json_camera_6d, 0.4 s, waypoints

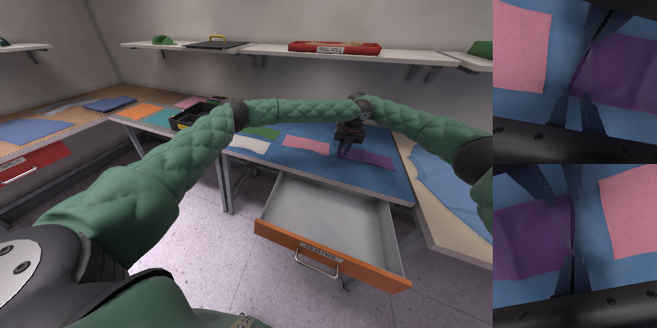R 506 -105 862, -5 89 45, -91 -23 36, 2. L 462 -60 792, 8 72 68, 90 23 -36, 20. Base. Camera 1272, -1 -75 -66
{"right": {"position": [0.506, -0.105, 0.862], "rotation": [-0.421, 0.390, -0.819, -0.906, -0.231, 0.356], "gripper": 0.002}, "left": {"position": [0.462, -0.060, 0.792], "rotation": [0.418, -0.648, 0.637, 0.905, 0.235, -0.355], "gripper": 0.020}, "base": [0.000, 0.000, 0.000]}

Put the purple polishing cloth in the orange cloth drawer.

{"right": {"position": [0.506, -0.105, 0.862], "rotation": [-0.421, 0.390, -0.819, -0.906, -0.230, 0.356], "gripper": 0.004}, "left": {"position": [0.460, -0.045, 0.807], "rotation": [0.418, -0.648, 0.636, 0.905, 0.235, -0.356], "gripper": 0.020}, "base": [0.000, 0.000, 0.000]}
